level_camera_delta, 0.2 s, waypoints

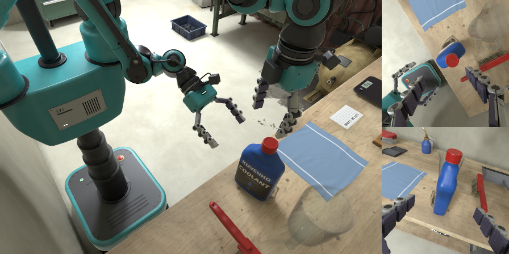R 119 533 440, 63 50 -59, -68 0 -73, 116. L 184 398 379, 0 100 0, 36 0 -93, 84. Camera 698, 1 75 66, 100 -2 0

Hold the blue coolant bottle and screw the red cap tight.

done
